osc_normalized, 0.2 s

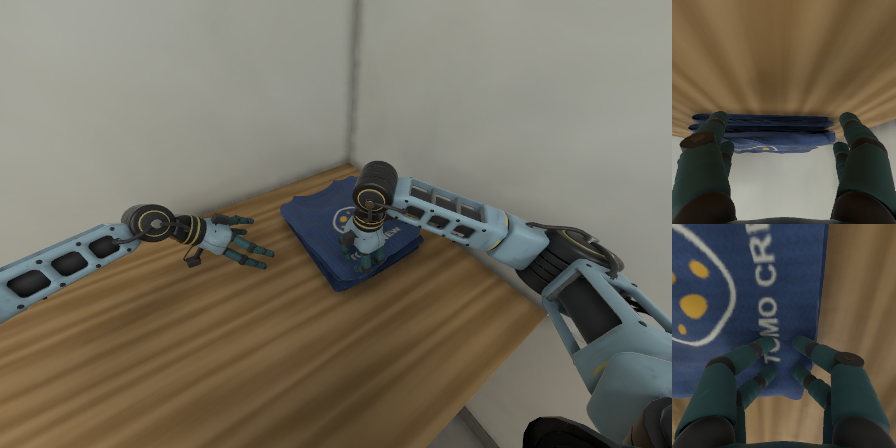R 462 -113 68, 8 4 -100, -89 -45 -9, 18, tips 18 -17 131, 19 17 131, -19 17 131, -19 -16 131. L 545 134 72, 31 -64 -70, 90 44 -1, 112, tips 19 66 131, 19 -66 131, -19 -66 131, -19 66 131. Base. Camera 134 -11 528, 69 -10 -71, -14 -99 0

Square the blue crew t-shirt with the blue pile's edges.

[-0.003, 0.004, -0.029, -0.001, 0.001, -0.007, 0.69, 0.000, 0.000, 0.000, 0.000, 0.000, 0.000, 0.000, 0.000, 0.000, 0.000, 0.000, 0.000, 0.000, 0.000, 0.000, 0.000, 0.000, 0.000, -1.00, 0.000, 0.000, 0.000, 0.000, 0.000, 0.000, 0.000, 0.000, 0.000, 0.000, 0.000, 0.000, 0.000, 0.000, 0.000]
